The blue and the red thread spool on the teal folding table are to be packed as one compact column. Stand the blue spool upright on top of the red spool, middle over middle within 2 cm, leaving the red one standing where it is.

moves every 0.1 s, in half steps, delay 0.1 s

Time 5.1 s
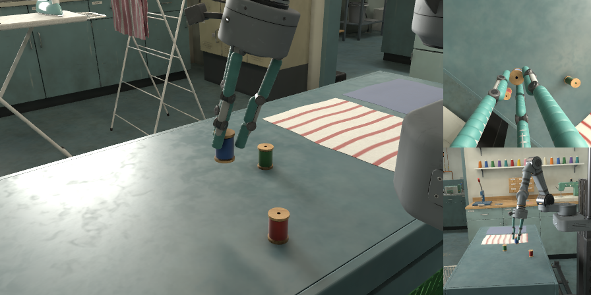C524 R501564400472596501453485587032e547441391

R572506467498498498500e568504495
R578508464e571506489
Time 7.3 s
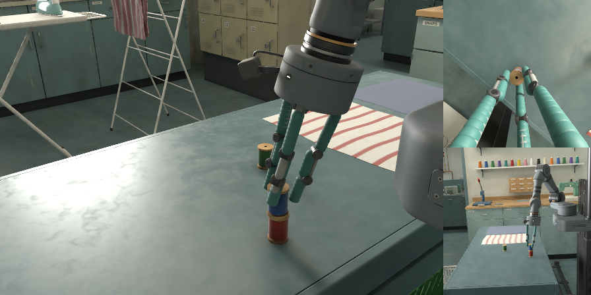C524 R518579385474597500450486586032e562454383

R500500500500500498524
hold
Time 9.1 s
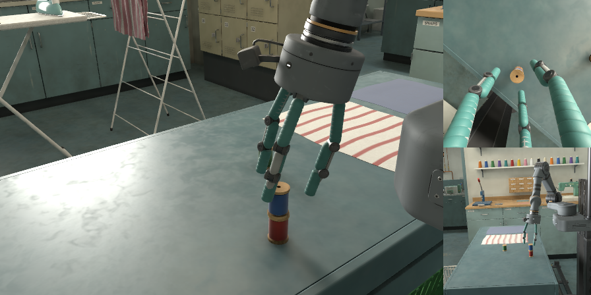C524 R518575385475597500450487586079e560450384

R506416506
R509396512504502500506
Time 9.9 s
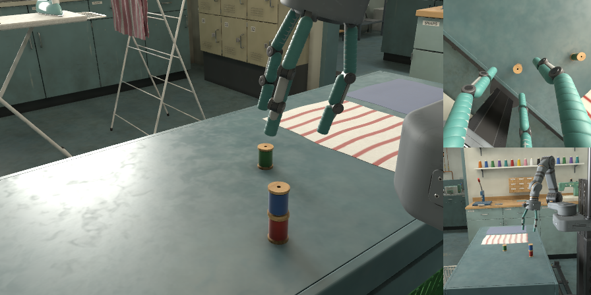C524 R520552385475597501451486586090e581440383

hold
hold
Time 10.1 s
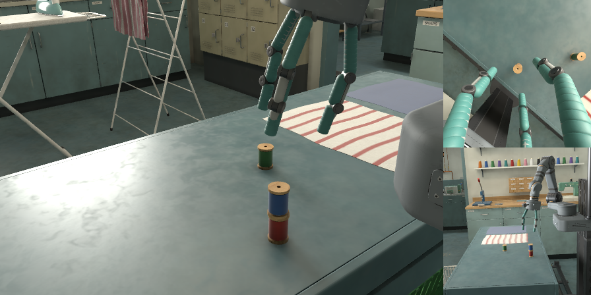C524 R520552385475597501451487586090e581440383

hold
hold
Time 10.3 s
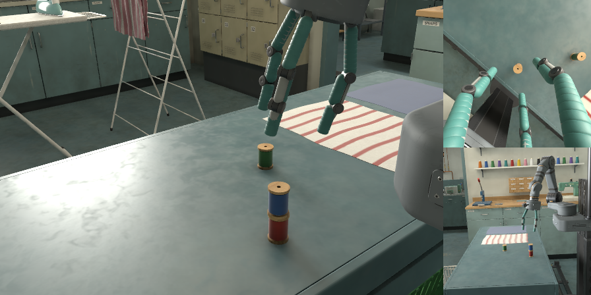C524 R520552385475597501451487586090e581440383

hold
hold
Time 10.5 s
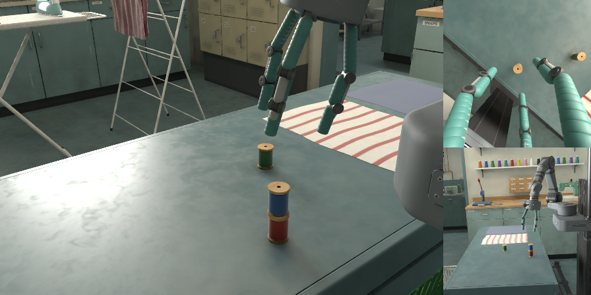C524 R520552385475597501451487586090e581440383

done
